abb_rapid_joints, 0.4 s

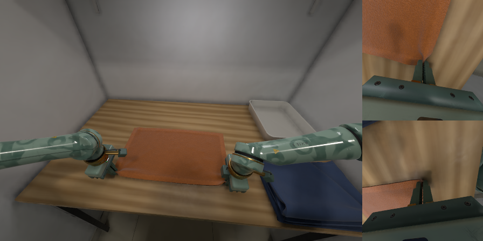R joints 103 37 -122 121 -132 74 -20, 417 -157 796, 11 0 -99, -99 1 -11, 4. L joints 86 67 -101 120 90 -80 -11, 424 306 795, 11 -2 -99, -99 2 -11, 4. Torso joints 267. Base. Head 5 41. Camera 180 7 1309, 75 6 -66, 8 -100 0
T_ROB_R: MoveAbsJ [103.3,36.7,-122.3,120.5,-132.5,73.5,-19.7], vmax, fine, tool0;
T_ROB_R: g_MoveTo 4.4;
T_ROB_L: MoveAbsJ [85.6,67.4,-100.9,119.7,89.7,-79.6,-10.8], vmax, fine, tool0;
T_ROB_L: g_MoveTo 3.8;
Set_torso [266.7];
Set_base [0.0,0.0,0.0];
Set_head [4.5,41.3];

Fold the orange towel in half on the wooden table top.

T_ROB_R: MoveAbsJ [104.6,37.2,-121.9,121.3,-131.4,74.3,-20.5], vmax, fine, tool0;
T_ROB_R: g_MoveTo 3.4;
T_ROB_L: MoveAbsJ [86.7,67.9,-100.5,120.4,91.4,-81.1,-10.6], vmax, fine, tool0;
Set_base [0.1,0.0,0.0];
